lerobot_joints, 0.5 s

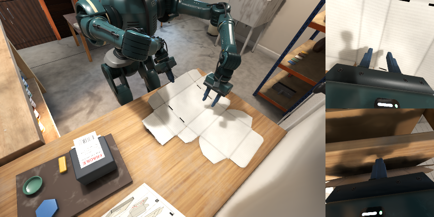R joints 99 0 -117 128 48 -88 131, 341 19 29, 63 4 -77, -8 100 -2, 0. L joints 96 13 -106 64 -70 70 -41, 568 33 58, 1 -20 -98, -100 -4 0, 40. Torso joints 375. Base. Camera 763 -486 610, -43 45 -78, 67 74 5
{"right_j1.pos": 98.6, "right_j2.pos": 0.0, "right_j3.pos": -117.2, "right_j4.pos": 127.7, "right_j5.pos": 48.3, "right_j6.pos": -88.4, "right_j7.pos": 131.1, "right_grip.pos": 0, "left_j1.pos": 95.7, "left_j2.pos": 13.3, "left_j3.pos": -106.5, "left_j4.pos": 63.5, "left_j5.pos": -70.4, "left_j6.pos": 70.2, "left_j7.pos": -41.5, "left_grip.pos": 37, "t1.pos": 374.7, "forward.pos": 0.0, "left.pos": 0.0, "turn_left.pos": 0.0}

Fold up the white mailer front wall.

{"right_j1.pos": 98.6, "right_j2.pos": 1.2, "right_j3.pos": -118.3, "right_j4.pos": 123.9, "right_j5.pos": 47.2, "right_j6.pos": -85.6, "right_j7.pos": 130.6, "right_grip.pos": 0, "left_j1.pos": 95.0, "left_j2.pos": 14.5, "left_j3.pos": -110.3, "left_j4.pos": 75.7, "left_j5.pos": -75.6, "left_j6.pos": 65.8, "left_j7.pos": -30.9, "left_grip.pos": 37, "t1.pos": 374.9, "forward.pos": 0.1, "left.pos": 0.0, "turn_left.pos": 0.0}
